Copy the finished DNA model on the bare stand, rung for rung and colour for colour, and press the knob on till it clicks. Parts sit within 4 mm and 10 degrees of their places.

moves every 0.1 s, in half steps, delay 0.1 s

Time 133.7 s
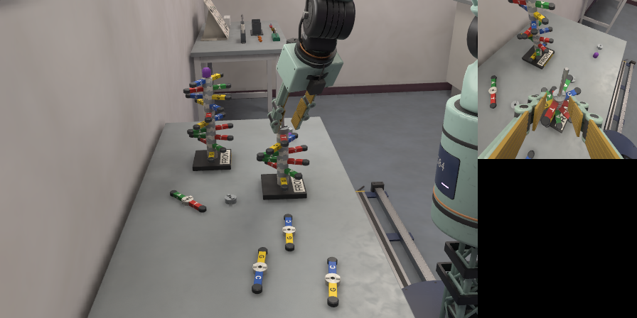C524 R525604544480584551593501536050e570419511

R516518395500512498500
R516524393498514498500
R516532395498514498500
R515536397498516498500
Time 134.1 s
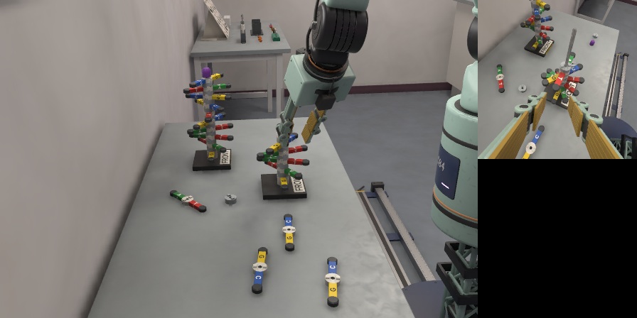C524 R529606523484583553596501528050e572422494

R515538397498516498500
R513540397496518499500
R513544399496520499500
R511546400496524499500
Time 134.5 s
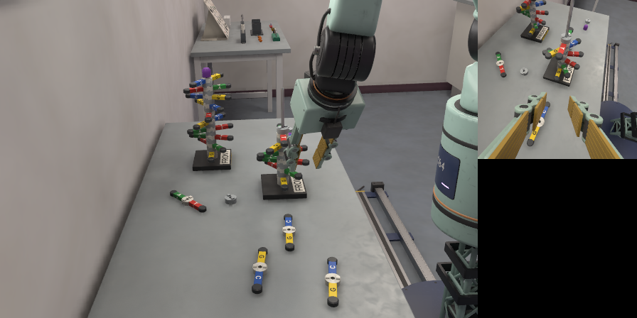C524 R532613501490583555599501517050e570431477

R511546400496524499500
R511546402496522499500
R513548401496520499500
R511550402496518499500
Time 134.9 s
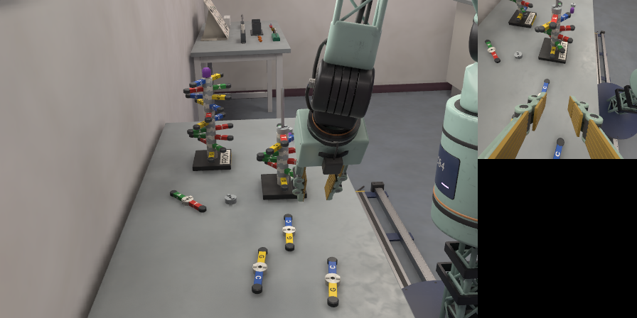C524 R534622481499583556600501501050e567442462

R511552402496516499500
R511552404496516499500
R511552414496514501500
R508550424496512501500
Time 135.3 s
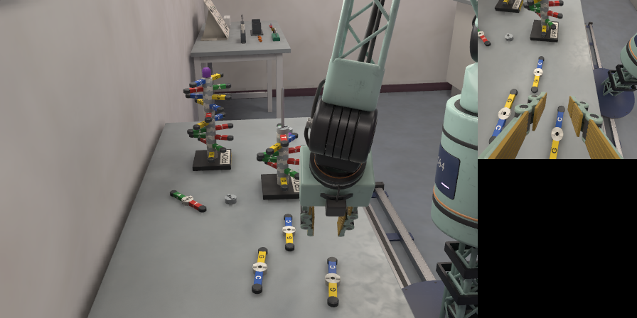C524 R537632460506583555599500489050e566454448

R505540449496508499500
R501526474496504499500
R501512492
R500504498
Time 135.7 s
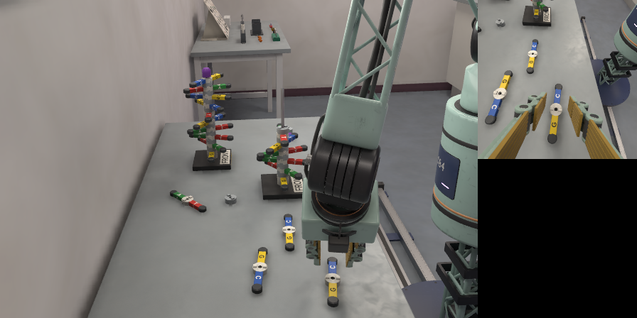C524 R538640449509583555599500483050e565463440

hold
hold
R500504502
R500522502
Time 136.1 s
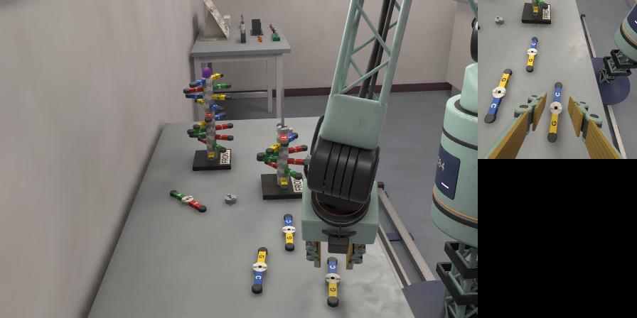C524 R538641449509584554599500483050e564463440

R498542502
R498546502
R500538502
R500518498
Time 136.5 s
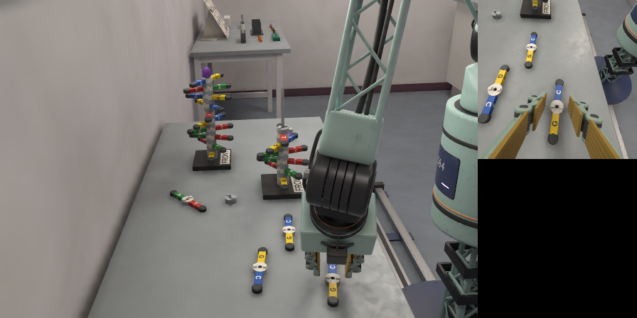C524 R538647449510584554599499483050e562468438

R500508498
hold
hold
R500500500500500500470
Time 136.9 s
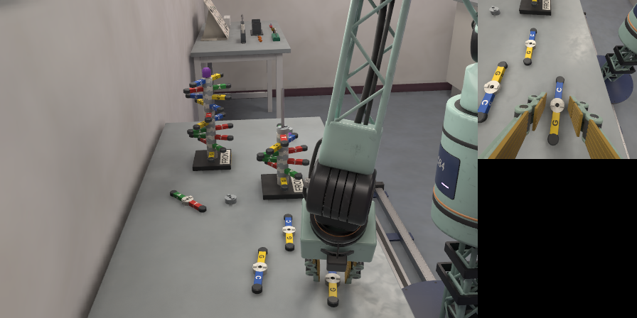C524 R538650449510584554599500483050e561470437

hold
R500500500
hold
hold
